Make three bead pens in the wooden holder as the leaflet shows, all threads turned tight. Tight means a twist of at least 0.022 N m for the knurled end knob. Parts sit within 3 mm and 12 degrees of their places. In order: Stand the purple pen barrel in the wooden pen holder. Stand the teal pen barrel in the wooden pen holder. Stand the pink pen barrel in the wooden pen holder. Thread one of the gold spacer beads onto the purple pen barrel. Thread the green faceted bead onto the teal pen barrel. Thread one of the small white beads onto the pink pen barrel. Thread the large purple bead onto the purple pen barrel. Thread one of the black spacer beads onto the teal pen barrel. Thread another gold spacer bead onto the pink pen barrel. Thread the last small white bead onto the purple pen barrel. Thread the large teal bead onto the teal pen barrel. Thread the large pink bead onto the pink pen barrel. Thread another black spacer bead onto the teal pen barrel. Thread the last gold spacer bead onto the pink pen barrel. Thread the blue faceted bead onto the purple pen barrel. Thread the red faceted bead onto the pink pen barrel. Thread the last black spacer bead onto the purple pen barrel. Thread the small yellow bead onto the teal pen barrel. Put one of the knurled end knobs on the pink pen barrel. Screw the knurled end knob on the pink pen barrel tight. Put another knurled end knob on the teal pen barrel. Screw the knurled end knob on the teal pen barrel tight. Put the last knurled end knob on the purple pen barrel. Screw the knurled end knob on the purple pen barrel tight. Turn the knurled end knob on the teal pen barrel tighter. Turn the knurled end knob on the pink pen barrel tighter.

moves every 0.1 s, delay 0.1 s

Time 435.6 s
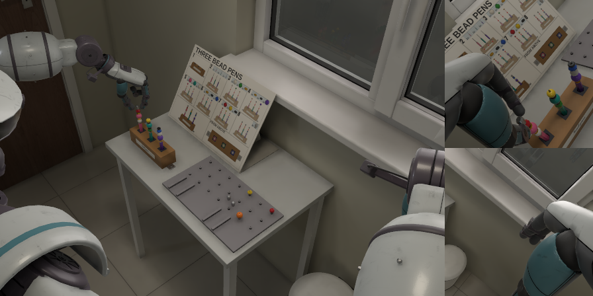C542 R591664379499600499564501577119t521486652i530630654m506630655e523628259 L431735568504600502403504475007t522462653i525425655m509444587e304668514

Lt502494499i500507499
Lt501488498i501512498
Lt501486497i502513497
Lt498488498i502512497
hold
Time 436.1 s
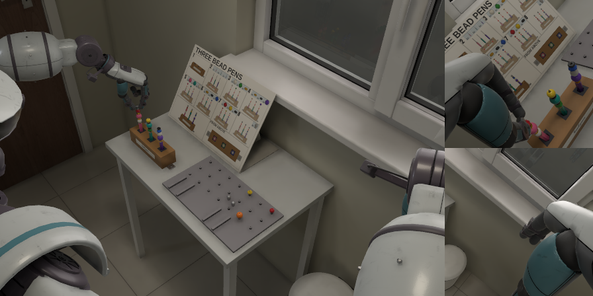C542 R591664379499600499564501577119t521486652i530630654m506630655e523628259 L431735568504600502403504475000t523458653i525430655m509444587e304668514

hold
Lt499490497
hold
hold
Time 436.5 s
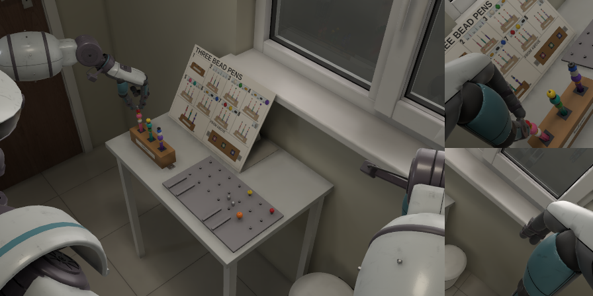C542 R591664379499600499564501577119t521486652i530630654m506630655e523628259 L431735568504600502403504475000t522457653i525430656m509444587e304668514

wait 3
Lt502493497i501508497
Lt501500499i500500499
Lt500505500i500495500
hold
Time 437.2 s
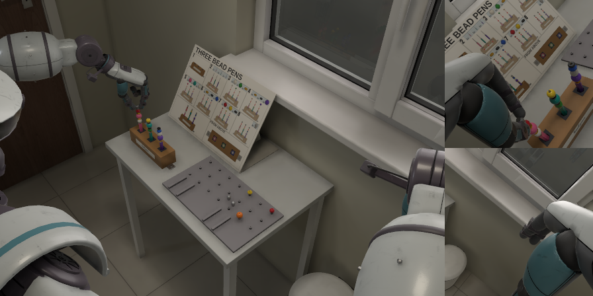C542 R591664379499600499564501577119t521486652i530630654m506630655e523628259 L431735568504600502403504475001t522458653i525429655m509444587e304668514

hold
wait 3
Lt500499500i499499500m500501503
Li499498499m500501505
Lm500501505
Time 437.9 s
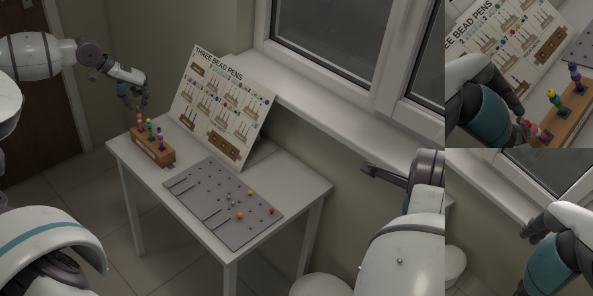C542 R591664379499600499564501577119t521486652i530630654m506630655e523628259 L431735568504600502403504475007t522462653i525425656m509444587e304668514

L500495500t499501500i499497500
L500485500m500501502
L505477495
L516478485500498500500t500501500i500499500
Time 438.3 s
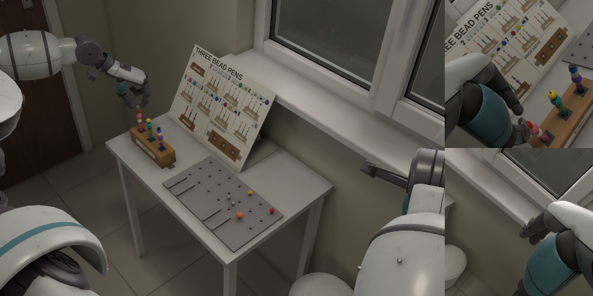C542 R591664379499600499564501577119t521486652i530630654m506630655e523628259 L431733568504600502403504475008t521462653i523422655m509445592e303667514

L528486474500497500500
L536495467500496500500e517500508
L540502464500495500500e521503509
L540505463500495500500e526505510
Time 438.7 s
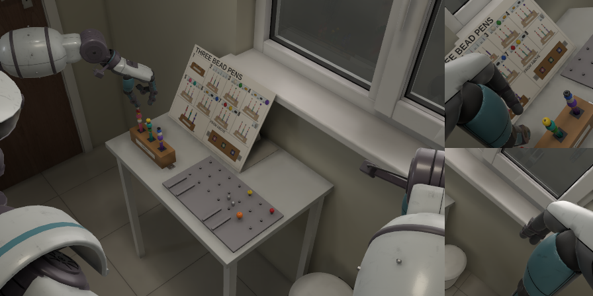C542 R591664379499600499564501577119t521486652i530630654m506630655e523628259 L441727559504600502404504472009t521463653i523421655m509446593e307666516

L540508462499496500500e528507510
L539510463500496500500
L538513464500495500500
L538517464500495500500
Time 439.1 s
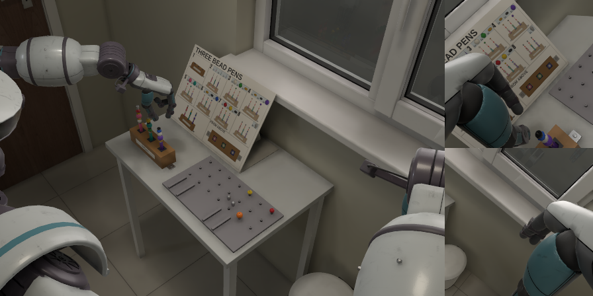C542 R591664379499600499564502577119t521486652i530630654m506630655e523628259 L457729545503600501406504465009t521463653i523421655m509446593e318669520

L537519466500495500500
L537522466500496500500e536517505
L536523467500495500500e537517504
L536523466501495499500e538519502
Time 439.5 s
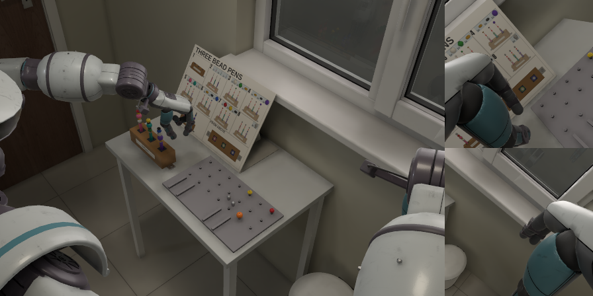C542 R591664379499600499564502577119t521486652i530630654m506630655e523628259 L470736532503600501409503459009t521463653i523421655m509446593e332676522

L535524466501495500500e539522500
L536523466500496500500e541522498
L536523466500496500500e542523496
L536524466501495500500e543524494
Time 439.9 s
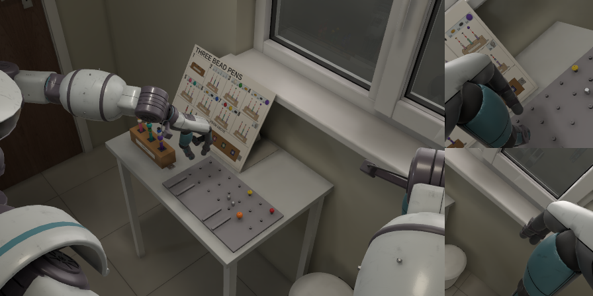C542 R591664379499600499564502577119t521486652i530630654m506630655e523628259 L487746517503600501412503452009t521463653i523421655m509446593e349684522

L536523466501495499500e543523492
L535523466500496499500e543523490
L532520470500496500500e539520489
L525516476501497500500e531516490
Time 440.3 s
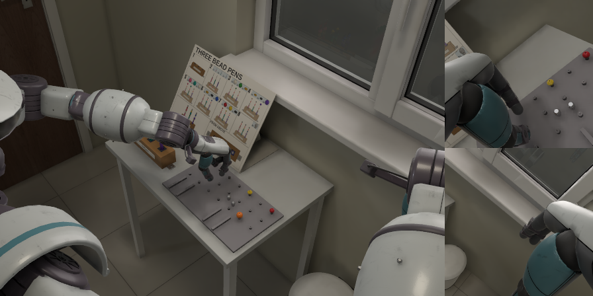C542 R591664379499600499564502577119t521486652i530630654m506630655e523628259 L502756503503600501415504447009t521463653i523421655m509446593e366693519

L516510485501498500500
L507505493
hold
hold
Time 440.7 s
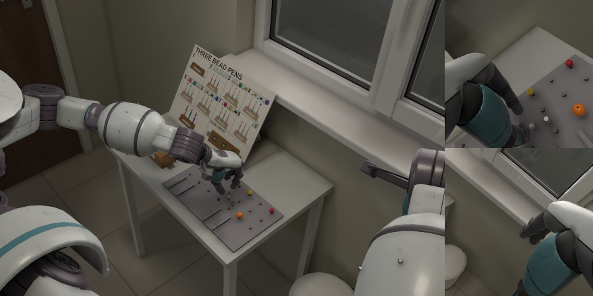C542 R591664379499600499564501577119t521486652i530630654m506630655e523628259 L509761496503600502417503444009t521463653i523421655m509446593e376698516

hold
L501506499500500499500
L502513498
L501517498
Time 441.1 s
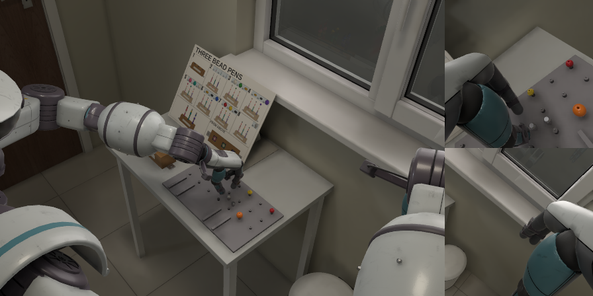C542 R591664379499600499564501577119t521486652i530630654m506630655e523628259 L509761496503600502417504444009t521463653i523421655m509446593e376698516

L501516500
L500514500
L500513500e501504498
L500508499500499500500
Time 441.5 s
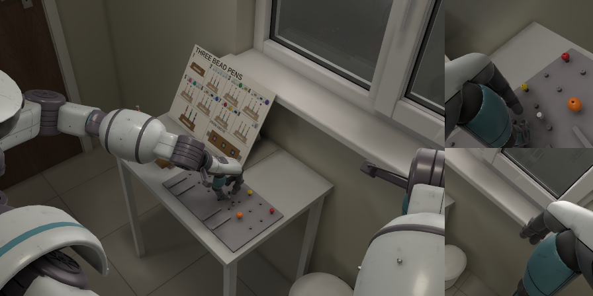C542 R591664379499600499564501577119t521486652i530630654m506630655e523628259 L510768495504600502417504444009t521463653i523421655m509446593e376702514

hold
hold
Lt500498500i500503500
Lt500495500i500506500
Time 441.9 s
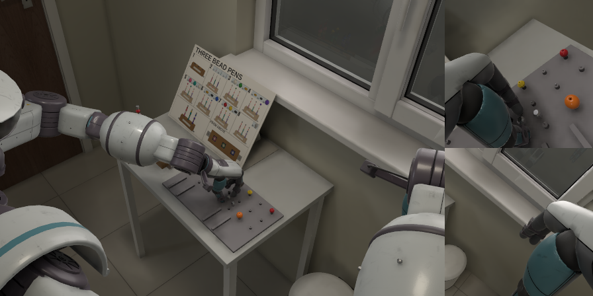C542 R591664379499600499564501577119t521486652i530630654m506630655e523628259 L510770495504600502418504443009t521463653i523421655m509446593e376703514

hold
Lt500495500i501506500
Lt500496500i501506500
Lt500498500i500502500
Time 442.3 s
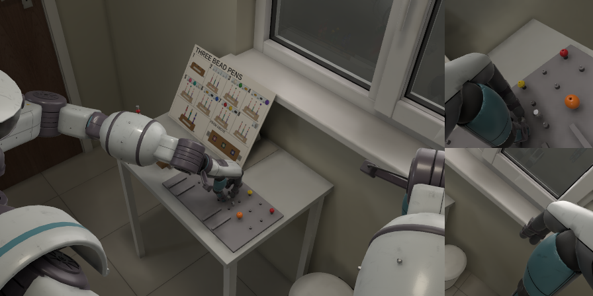C542 R591664379499600499564501577119t521486652i530630654m506630655e523628259 L510770495504600502418504443001t521458653i524427656m509446593e376703514

Lt501497499i501504498m500500499
L500501500t501494498i501507497m500500496
Lt501491497i502510496m500501496
Lm500500496
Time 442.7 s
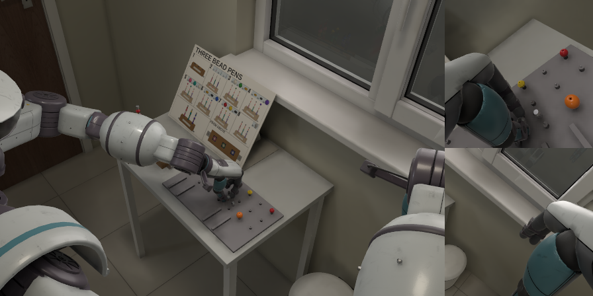C542 R591664379499600499564501577119t521486652i530630654m506630655e523628259 L510770495504600502418504443000t521457653i524429655m509446591e376703514

Lm500500496
Lm500500496
Lm500500496
L500499500
